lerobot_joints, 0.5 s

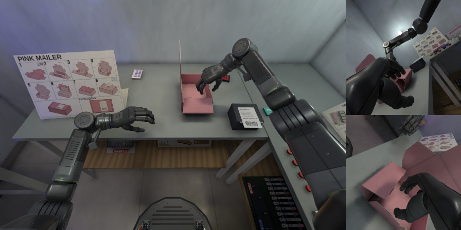R joints 68 21 -43 49 82 -87 -87, 605 -168 903, 19 0 -98, -17 99 -4, 44, tips 15 17 125, 24 76 126, 6 77 125, -10 40 66, -21 39 59. L joints 14 22 -5 92 104 -75 -77, 423 109 869, 14 -73 -67, -12 66 -74, 58, tips 15 -11 125, 21 -83 126, 4 -84 125, -12 -84 122, -27 -86 109. Torso joints 295. Base. Head 0 50. Camera 81 0 1379, 62 0 -79, 0 -100 0
{"right_j1.pos": 68.1, "right_j2.pos": 21.0, "right_j3.pos": -43.4, "right_j4.pos": 48.7, "right_j5.pos": 82.3, "right_j6.pos": -87.1, "right_j7.pos": -86.7, "right_grip.pos": 46, "right_thumb_x.pos": 15.3, "right_thumb_y.pos": 17.5, "right_thumb_z.pos": 124.7, "right_index_x.pos": 23.7, "right_index_y.pos": 76.2, "right_index_z.pos": 125.6, "right_middle_x.pos": 5.9, "right_middle_y.pos": 76.9, "right_middle_z.pos": 125.2, "right_ring_x.pos": -9.6, "right_ring_y.pos": 40.5, "right_ring_z.pos": 65.9, "right_little_x.pos": -21.4, "right_little_y.pos": 39.2, "right_little_z.pos": 59.3, "left_j1.pos": 14.0, "left_j2.pos": 21.9, "left_j3.pos": -5.1, "left_j4.pos": 91.9, "left_j5.pos": 104.2, "left_j6.pos": -75.4, "left_j7.pos": -76.5, "left_grip.pos": 60, "left_thumb_x.pos": 15.1, "left_thumb_y.pos": -10.7, "left_thumb_z.pos": 124.7, "left_index_x.pos": 21.0, "left_index_y.pos": -83.1, "left_index_z.pos": 125.6, "left_middle_x.pos": 4.0, "left_middle_y.pos": -83.6, "left_middle_z.pos": 125.4, "left_ring_x.pos": -12.2, "left_ring_y.pos": -84.5, "left_ring_z.pos": 121.9, "left_little_x.pos": -27.2, "left_little_y.pos": -86.0, "left_little_z.pos": 109.3, "t1.pos": 294.7, "forward.pos": 0.0, "left.pos": 0.0, "turn_left.pos": 0.0, "pan.pos": -0.1, "tilt.pos": 49.9}

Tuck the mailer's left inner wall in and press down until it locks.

{"right_j1.pos": 67.2, "right_j2.pos": 22.2, "right_j3.pos": -43.2, "right_j4.pos": 52.2, "right_j5.pos": 82.4, "right_j6.pos": -87.4, "right_j7.pos": -84.8, "right_grip.pos": 46, "right_thumb_x.pos": 15.5, "right_thumb_y.pos": 16.9, "right_thumb_z.pos": 124.8, "right_index_x.pos": 23.7, "right_index_y.pos": 76.4, "right_index_z.pos": 125.7, "right_middle_x.pos": 6.3, "right_middle_y.pos": 77.4, "right_middle_z.pos": 125.5, "right_ring_x.pos": -9.6, "right_ring_y.pos": 40.5, "right_ring_z.pos": 66.0, "right_little_x.pos": -21.4, "right_little_y.pos": 39.2, "right_little_z.pos": 59.6, "left_j1.pos": 13.0, "left_j2.pos": 22.2, "left_j3.pos": -4.8, "left_j4.pos": 93.6, "left_j5.pos": 104.3, "left_j6.pos": -75.2, "left_j7.pos": -76.2, "left_grip.pos": 60, "left_thumb_x.pos": 15.2, "left_thumb_y.pos": -10.6, "left_thumb_z.pos": 124.7, "left_index_x.pos": 21.1, "left_index_y.pos": -83.0, "left_index_z.pos": 125.6, "left_middle_x.pos": 3.9, "left_middle_y.pos": -83.7, "left_middle_z.pos": 125.4, "left_ring_x.pos": -12.2, "left_ring_y.pos": -85.2, "left_ring_z.pos": 121.9, "left_little_x.pos": -27.2, "left_little_y.pos": -86.0, "left_little_z.pos": 109.3, "t1.pos": 294.6, "forward.pos": 65.9, "left.pos": 0.0, "turn_left.pos": -0.1, "pan.pos": -0.3, "tilt.pos": 49.9}
